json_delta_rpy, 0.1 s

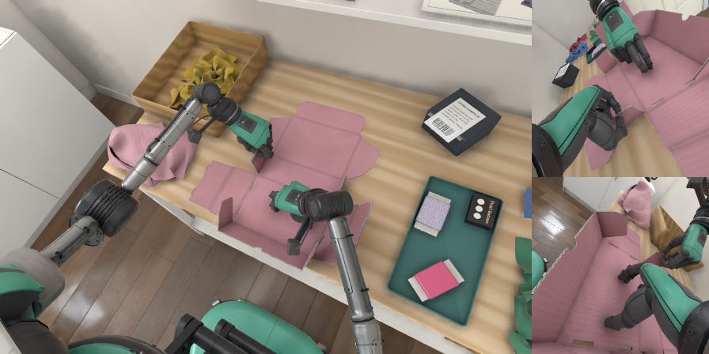R 476 -12 16, 1 1 -100, 16 99 1, 80, tips 15 -2 124, 24 93 126, 6 93 125, -10 41 64, -22 39 58. L 590 136 45, 0 0 -100, -1 100 0, 0, tips 18 -39 105, 20 -53 106, 6 -44 67, -10 -42 59, -22 -40 54. Base. Camera 273 -211 776, 31 36 -88, 46 -87 -19

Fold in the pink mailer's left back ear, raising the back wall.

{"right": {"grip": 0.81}, "left": {"position": {"x": -5.2, "y": 0.1, "z": 2.1}}}
